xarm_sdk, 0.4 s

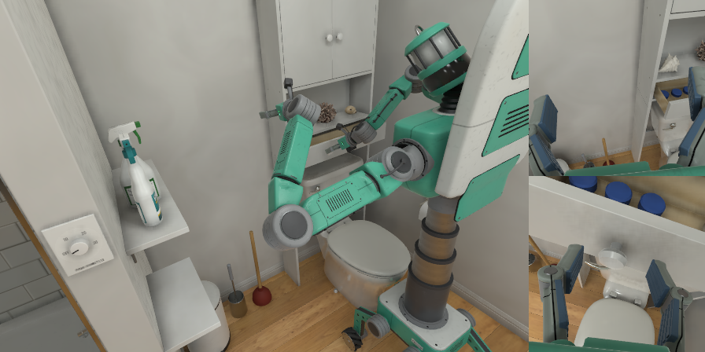R 552 46 1021, 81 12 -57, 15 -99 0, 65. L 395 423 1338, 97 -19 -16, -16 -97 18, 116. Base. Camera -481 926 1602, 80 -38 -46, -48 -87 -11
right.set_servo_cartesian([551.6, 46.3, 1021.1, -179.9, -55.4, 8.5])
right.set_gripper_position(478)
left.set_servo_cartesian([395.1, 422.5, 1337.6, 131.9, -75.9, 37.8])
left.set_gripper_position(850)
base.move(0.0, 0.0, 0.0)

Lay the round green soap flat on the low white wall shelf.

right.set_servo_cartesian([561.2, -9.3, 1081.1, -179.7, -39.2, 5.2])
left.set_servo_cartesian([395.1, 421.9, 1337.8, 132.1, -76.0, 37.5])
